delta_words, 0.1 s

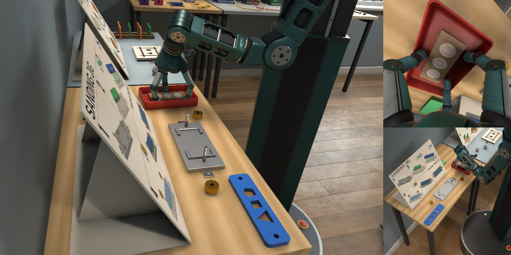R -34 409 867, 0 100 0, 32 0 -95, 83, tips 0 -56 152, 40 23 152, -41 24 152. Base. Camera 432, 5 51 86, 100 -9 0

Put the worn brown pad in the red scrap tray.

R up 5 close 1t500505500i503501501m499500501
